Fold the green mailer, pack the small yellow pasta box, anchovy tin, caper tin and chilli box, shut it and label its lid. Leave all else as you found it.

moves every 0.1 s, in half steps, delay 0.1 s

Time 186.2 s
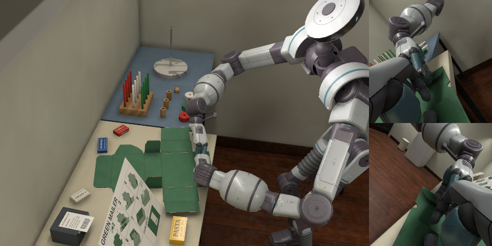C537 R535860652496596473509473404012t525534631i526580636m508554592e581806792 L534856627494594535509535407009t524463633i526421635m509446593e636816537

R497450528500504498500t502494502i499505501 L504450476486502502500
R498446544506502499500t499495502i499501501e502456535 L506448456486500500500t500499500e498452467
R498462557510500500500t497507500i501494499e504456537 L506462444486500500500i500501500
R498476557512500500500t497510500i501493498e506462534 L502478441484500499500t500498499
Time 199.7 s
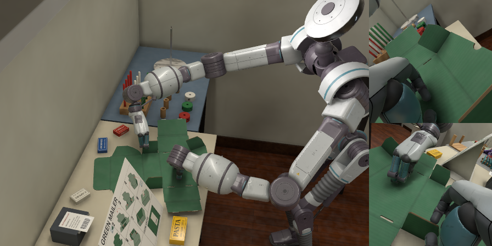C537 R471851665515599499513497401005t524540633i526576635m508554593e549784746 L509859632495599509508510401008t524462633i526421635m509446593e609810552

Rt500503500i500495500 L500510498
Rt500502500i500495500 L500512498
Rt500503500i500495500 L500514500
Rt500503500i500495500 L500514500
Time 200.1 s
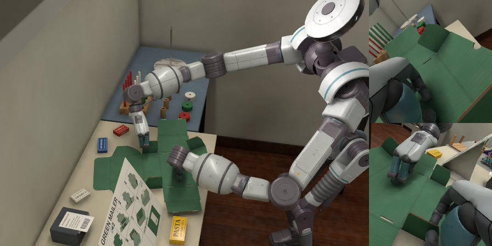C537 R471851665515599499513497401000t524544633i527571636m509554593e549784746 L509859632495599509508510401008t524462632i526421635m509446593e609811552

Rt500504500i500495500 L500516500
R502498500500500502500t500504500 L500518500t500503503
R512490502499500504500t500501500i500499500
R520484503501500508500t501504497i501495497m500500498
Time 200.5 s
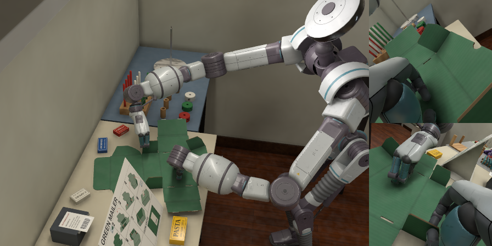C537 R472850665513599499513497401000t523547634i527567636m509554593e550785749 L509860632495599509508510401008t524461632i526421635m509446593e609811552

R528482501498500510500t502510494i502489493m500499496 Lt500503504
R534480502498500512500t503515491i503485490
R540482503498500514500i503486491m500500496e520500572 Lt500504504
R544482504497500516500t502515492i503485491m500500496e524498575
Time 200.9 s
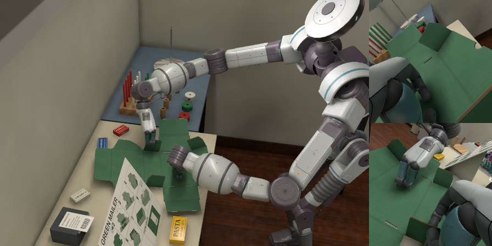C537 R479847665504600499513498401000t524547633i528566635m509554589e554785763 L509859632495599509508509401006t525460632i526421635m509446593e609811552

R550486503497500518500m500500496e528502574 Lt498506505i499501501
R555492499495500517500t503515492m500500496e531504568
R555498499495500515500m500500496 Lt497507505
R551508499496500513500 Lt496507504i499499500
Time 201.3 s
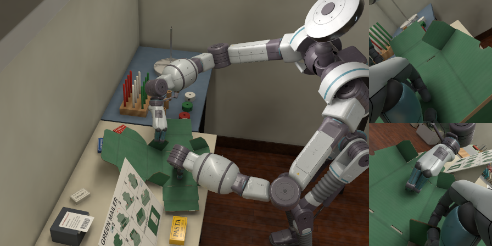C537 R488845667490599497512498401000t523547633i528566637m509554584e560786778 L509859632495599509509509401006t526461633i526422636m509446593e609811552

R549518498498498512500i503484489m500500496 Lt496507504
R549526498498498512500 Li500499500
R545538498498498512500 Lt496506505
R535540498498498510500m500502498 Lt495506505
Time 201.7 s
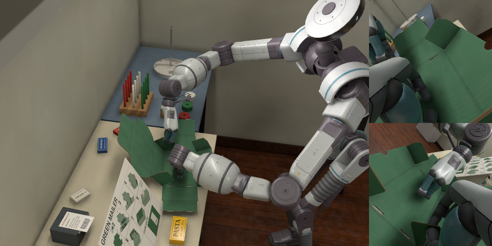C537 R498847667479598495512498401000t525546633i528566635m509554580e566788786 L509859632495599509509509401008t525462633i526421636m509446593e609811552

R520540499
R508536499 Lt496506504
R500532498i503486492
R496528497
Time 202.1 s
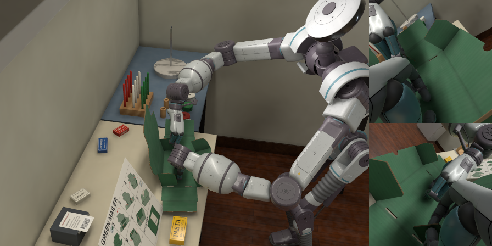C537 R502850667476597495512498401000t526546633i528565634m509556578e568790789 L509859632495599509509509401008t523462634i526421636m509446593e609811552

hold
Lt499505503
hold
hold
R500522500
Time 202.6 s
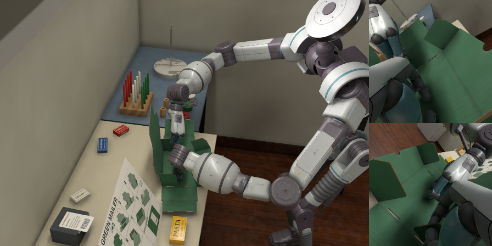C537 R502851667476597495512498401000t526546633i528565634m509556578e568790789 L509859632494599509509509401009t523463633i526421636m509446593e609811552

R508524499 Lt500505503
R510524500 Lt500504503
R508518499
R506518499 Lt499504503
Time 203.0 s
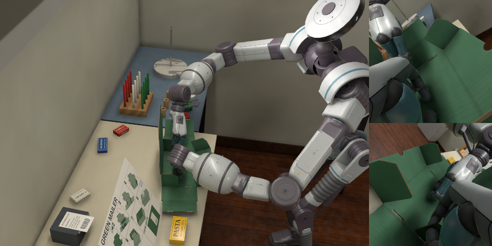C537 R505853667476597495512498401000t524546633i528565635m509556578e570791790 L509859632495599509509509401009t524463633i526421636m509446593e609811552

R505518497
Lt499504503
hold
hold
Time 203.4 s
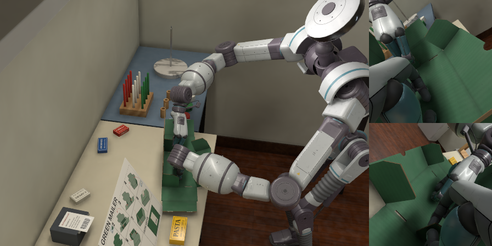C537 R506854667476597495512498401000t523546634i528565635m509556577e570791790 L509859632495599509509509401009t524463633i526421636m509446593e609811552

L502498500502508498500t499503503
L508474499504512499500i500500499
L510436492508510501500t500502501
L514406480510504502500t501498499
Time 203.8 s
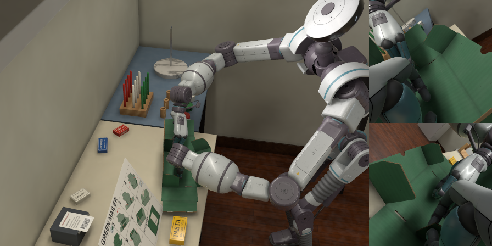C537 R505854667476597495512498401000t524546634i528565635m509557577e570791790 L510853631495599511503511401011t523465636i526421635m509446593e609809550

L518400469512500500500t501497498i500500501e515468460
L523414463514500498500
L529442460518500499500
L541470460522500500500
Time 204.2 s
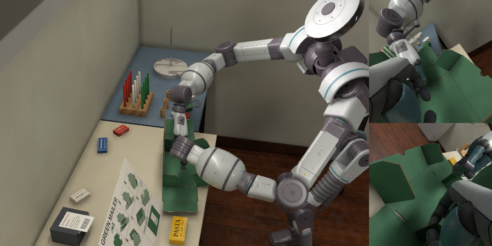C537 R506854667476597495513498401000t524546634i528565635m509557577e570791790 L516835625494598521502521402009t524463634i526421636m509446593e615804542

L552486456526498500500
L563490452530498501500
L574496450534498502500
L575500452536498504500
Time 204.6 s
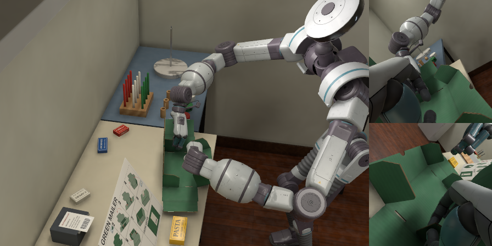C537 R506854667476597495513498401000t524546634i528565635m509557577e570791790 L528831616492591540503541409008t524463634i526421636m509446593e632809533

L550504468524500502500
hold
hold
L496504501500500498500
